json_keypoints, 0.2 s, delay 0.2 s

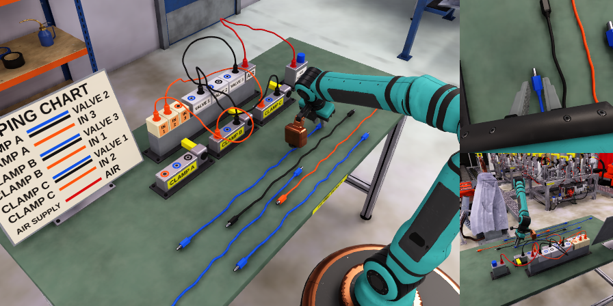R 518 -194 31, 3 -44 -90, -100 -8 0, 24. Base. Camera -70 816 908, 53 -51 -67, -70 -72 0
{"arm": {"points": [513.7, -141.6, 139.4, 539.5, -192.2, 31.5, 496.1, -195.7, 31.5]}, "base": [0.0, 0.0, 0.000]}

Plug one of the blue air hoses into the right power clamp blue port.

{"arm": {"points": [513.2, -141.4, 125.8, 539.3, -191.8, 17.8, 495.8, -195.2, 17.7]}, "base": [0.1, -0.1, 0.000]}
